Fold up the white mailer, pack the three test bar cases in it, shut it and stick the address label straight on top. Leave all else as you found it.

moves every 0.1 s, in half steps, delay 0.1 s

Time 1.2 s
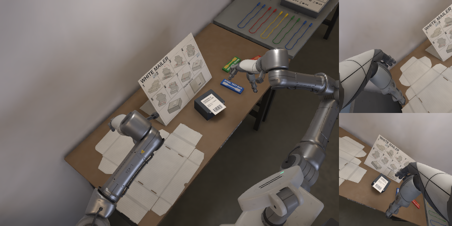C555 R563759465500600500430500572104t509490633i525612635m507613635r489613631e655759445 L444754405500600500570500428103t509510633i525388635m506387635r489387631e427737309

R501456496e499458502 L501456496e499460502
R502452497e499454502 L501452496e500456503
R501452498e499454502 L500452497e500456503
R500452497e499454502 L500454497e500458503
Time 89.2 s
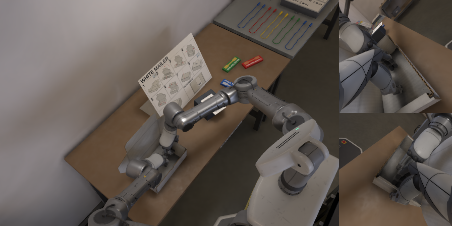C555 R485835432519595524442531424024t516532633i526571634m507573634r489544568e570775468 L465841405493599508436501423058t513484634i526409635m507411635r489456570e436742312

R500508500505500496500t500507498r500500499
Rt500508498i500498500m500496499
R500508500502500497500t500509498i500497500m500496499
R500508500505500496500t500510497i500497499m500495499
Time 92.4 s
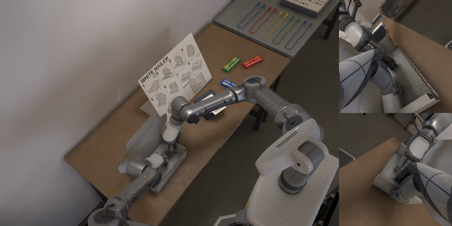C555 R485834433503600504439505421010t516538633i525563634m507563634r489546561e581778469 L465841405493599508436501423058t513484634i526409635m507411635r489456570e436742312

R502498501476500517500t497514495
Rt497514495i499496499m500496499
R497498498495500504500t497514495
Rt497514496
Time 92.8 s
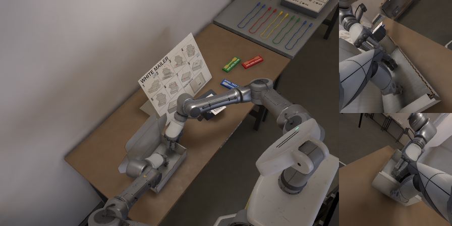C555 R486834433493599491440488421009t517538633i525563635m507563634r489546561e588781469 L465841405493599508436501423058t513485634i526409635m507411635r489456570e436742312

Rt497514496
Rt497518494i499494498m499495498
R498502496t499530486i498488495m499489494r500500501
R496504495t501538481i498484493m499485492
R496506495504500498500t501537481r500500499
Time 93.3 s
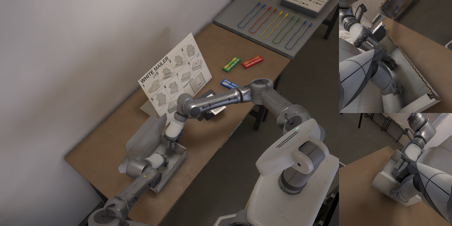C555 R486834433492599490440488421007t517539633i525562634m507562634r489546561e588782469 L465841405493599508436501423058t513485634i526409635m507411635r489456570e436742312

R496508492506500495500t501536482i497485494r500500499
R496512492509500492500t500535482
R496516492510500490500t500535482m498487494
R496520492510500490500t500535482
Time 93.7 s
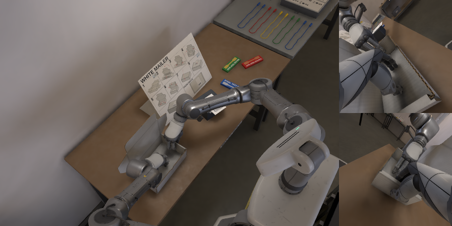C555 R486835433495600495439493421004t517541633i525560634m508561633r489547560e587781469 L465841405493599508436501423058t513485634i525410635m507411635r489456570e436742312

R496524492510500490500t504535482i498485493m498486493
R496526492512500491500t504535481
R496528492510500490500t504535482
R498528493506500492500t504536481i497487494e485502496
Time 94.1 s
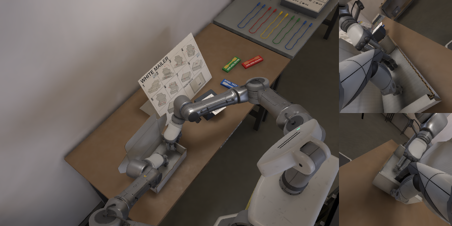C555 R485835433501600503439503421003t517540633i526559633m509559632r489547560e583780469 L465841405493599508436501424058t513485634i525410635m507411635r489456570e436742312

Rt505537482
Rt505537481
R500526497t505537481m497489495
R500528497t504535483i497489496m497490496
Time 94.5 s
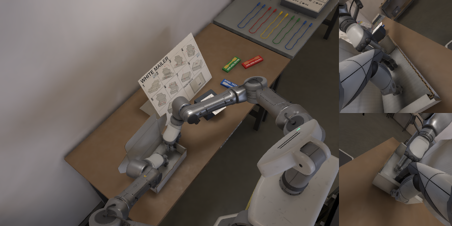C555 R485836433503600506439506421003t517539633i525558632m509558631r489547560e581778469 L465841405493599508436501424058t513485634i525410635m507411635r489456570e436742312

R500534497t503529487i498492497m497493497
R500540497t503525490i499494498m499494498
Rt502523491i499495498m499496499
Rt502521493i499497499m500497500
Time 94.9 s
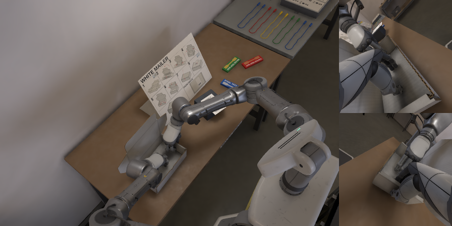C555 R485836433503600506439507421003t517538633i524558632m506558631r489547559e581779469 L465841405493599508436501424058t513485634i525410635m507411635r489456570e436742312

Rt502520493m500498500
Rt502520494i500498500m500499500
Rt502519494i500499500
Rt502519494
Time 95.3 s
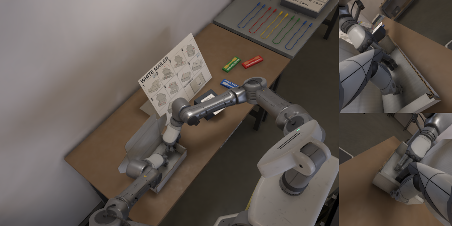C555 R485837433503600507440507421005t516537634i524557633m507557632r489546557e581779469 L465841405493599508436501424058t513484634i525409635m507411635r489456570e436742313

Rt502519494
R504530498t502518494
Rt502518494
Rt502518494i500499500
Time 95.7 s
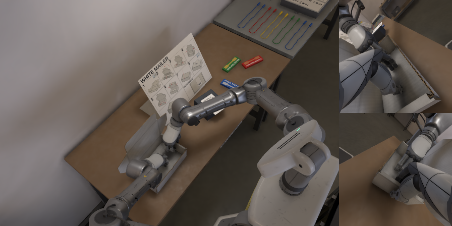C555 R485837433502600508440508421005t516536634i524558633m506558632r489546557e581779469 L465841405493599508436501424058t513484634i525409635m507411635r489456570e436742312

R504524498t503524491i500496499m500497499
R503504500490500500500t505537483i498490495m499491495r500500504
R504490501482500506500t505540480i498488494m499489494r500500503
R504484501475502513500t505541480i498486494m499487494
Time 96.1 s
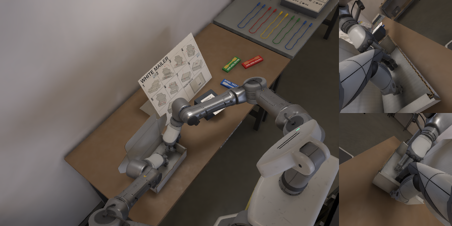C555 R485837433502600506440506420004t516537634i524558633m506558632r489547558e581779469 L465841405493599508436501424058t513485634i525409635m507411635r489456570e436742312

R504484501472502516500t505541479
R502486501481502511500t506542478m501488493
R500488500t506543478
Rt505542478
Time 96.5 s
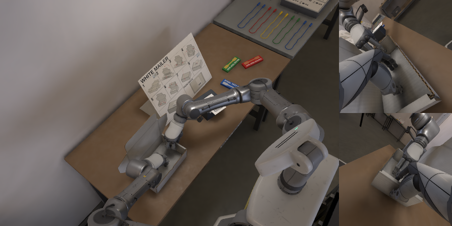C555 R485835433493599492441489420004t516537635i526556633m504556633r489548561e587781469 L465841405493599508436501423058t513485634i526409635m507411635r489456570e436742312

Rt505542478
Rt506542478
Rt506542478
Rt506542478
Rt506542478
Rt506542478
R501494498t506542478
R500496497t506542478
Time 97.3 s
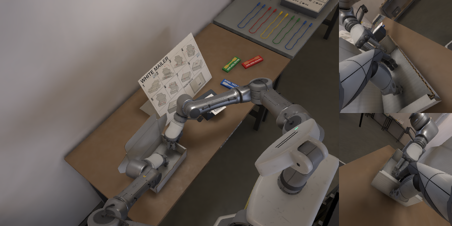C555 R485835433492599492440489420004t516537635i526557634m507557633r489548561e588781469 L465841405494599508436502424058t513485634i526410635m507411635r489456570e436742312

R500500497500502497500t506542478i495486493
R500502497504502495500t506542478
R500506497506502492500t506542478
R500510497507502491500t506542478i499486493
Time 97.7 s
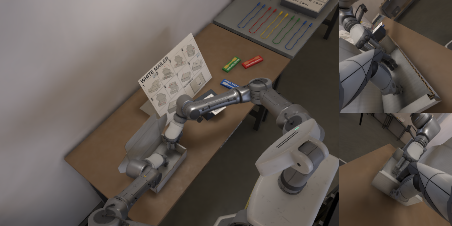C555 R485836433494600495440492421003t516537634i522557633m507557633r489547560e587781469 L465841405493599508436501424058t513485634i526410635m507411635r489456570e436742312

R500514497510500490500t506542478
R500518497510500490500t506541478
R500520497509500489500t506541479m498487493
R500522497509500489500t506541478
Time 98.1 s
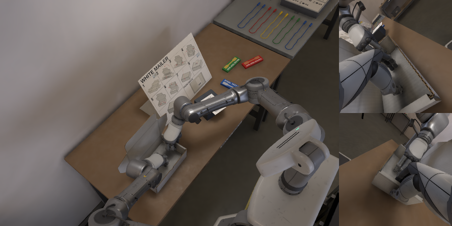C555 R485836433500600502439502420003t516538634i525557633m507557632r489547559e583780469 L465841405493599508435501424058t513485634i526410635m507411635r489456570e436742312

Rt506541479i497487494
Rt506541478m504489494
Rt506541478
Rt506541479m503488494
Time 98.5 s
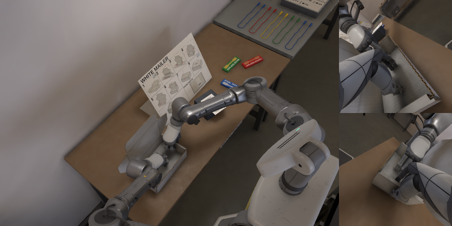C555 R485836433503600506440506420003t516538634i524556633m504557632r489547560e581779469 L465841405493599508435501424058t513485634i526410635m507411635r489456570e436742312

R503522500t505537482i499489495m500490495
R501528498t504532486i499492497m499492497
R501534498t503528489i499494498m499494498
R503534500t503526490i499495498m500496498r500500501
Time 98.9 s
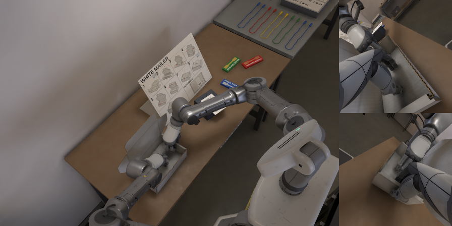C555 R485837433503600506440507421003t516537634i524557633m506557632r489547559e581779469 L465841405493599508435501424058t513485634i526410635m507411635r489456570e436742312

Rt502523492i500496499m501496499
Rt502522492m501497499
Rt502522493i500497499
Rt502521493m500498499
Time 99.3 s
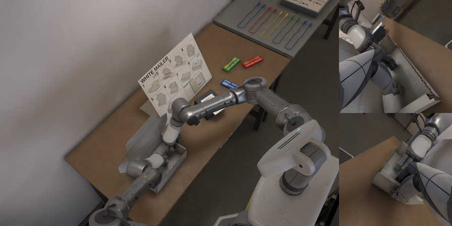C555 R485837433503600507440507420004t516536634i525557633m507557632r489547558e581779469 L465841405493599508435502424058t513485634i525409635m507411635r489456570e436742313

Rt502521493
Rt502521493i499498499
Rt502521493
R503522500t503527490i499495498m499495498
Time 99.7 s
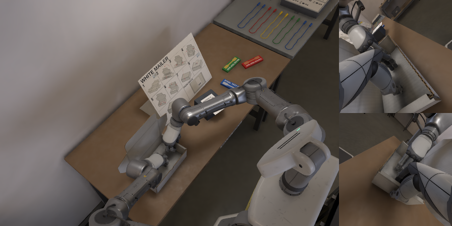C555 R485837433503600507440508420005t516536635i524557633m507557632r489547558e581779469 L465841405493599508435502424058t513485634i525409635m507411635r489456570e436742313

R503504500490502500500t505539482i498488495m499490495r500499503
R504488501482502506500t506542479i498487494m499488494r500500502
R504484501476500514500t506543478i497486493m499487492
R504482501474500518500t506542478m498486492
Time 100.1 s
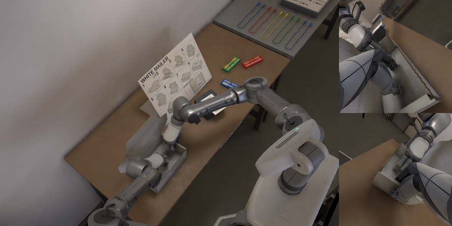C555 R485836433499600501440500420004t516537635i525557633m507557633r489548560e583780469 L465841405493600507436501424058t513485634i526410635m507411635r489456570e436742312

R503484500481502511500t506543478i497486493
Rt506543477m497487492
Rt506543477
Rt506543478
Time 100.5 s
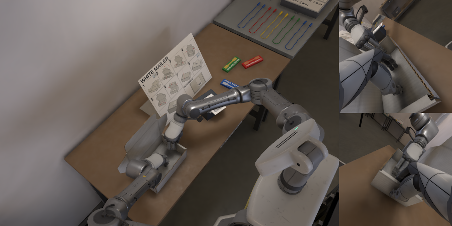C555 R485835433493599492440489420004t516536635i524557633m507557633r489548561e588781469 L465841405494599508436502424058t513485634i526410635m507411635r489456570e436742312

Rt506543478
Rt506543478
Rt506543478
Rt506543478
Rt506543478
R501494498t506543478
R501496498t506543478
R500498497501502498500t506543478
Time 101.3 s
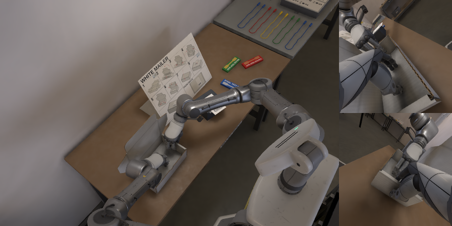C555 R485835433493599491440489421004t516537635i524557633m505557633r489548561e588781469 L465841405494599508436502424058t513485634i526410635m507411635r489456570e436742312

R500502497504502495500t506543478
R500504497508502493500t506543478m501486492
R500508497510502490500t506543478
R500512497510500490500t505543478
